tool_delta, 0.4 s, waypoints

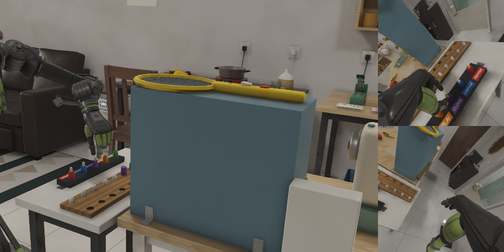R -496 250 1003, 0 100 0, 81 0 -59, 96, tips 15 -12 123, 21 106 124, 4 106 125, -13 107 122, -28 104 102. L -290 467 1281, 2 100 -3, -65 4 76, 12, tips 15 -28 124, 15 -66 125, 6 -45 72, -10 -42 64, -22 -40 58. Base. Camera 538, 1 27 96, 100 -4 0

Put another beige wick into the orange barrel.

R500500500500500500500 L369435489499500500501t500501500i500499500m500501502r500502502l501501502 B500500500
